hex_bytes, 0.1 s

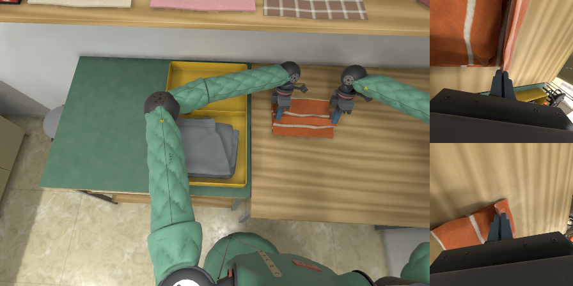R 514 972 489, -3 90 -43, -8 -43 -90, 2. L 271 973 507, -3 90 -43, -6 -43 -90, 2. Base. Camera 1046, -1 93 37, 100 1 0

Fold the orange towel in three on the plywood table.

7FC7A87EE7BB8087F6FBE8047AC7EE7BF7F3800FF9800800800
